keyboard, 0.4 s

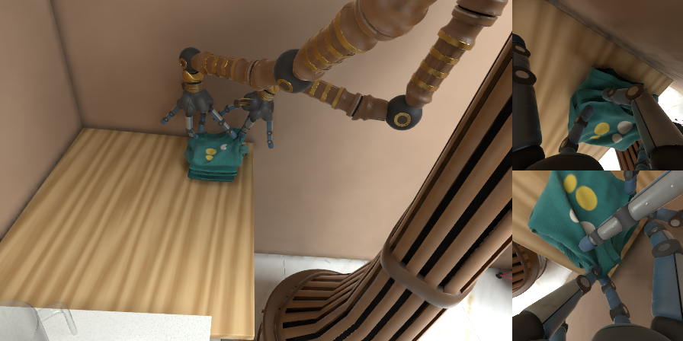R 33 702 1087, -34 94 9, 16 -4 99, 0, tips 0 -6 182, 116 0 177, 0 13 183, -123 0 175. L -141 719 1079, 8 100 1, 28 -3 96, 30, tips 0 25 179, 145 0 159, 0 -24 178, -146 0 158. Camera 827, 7 63 77, 99 -12 0

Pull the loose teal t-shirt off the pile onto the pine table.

R> a1 r1 s1 L> f5 w1 z24 thumb 0 7 0 middle 0 -7 0
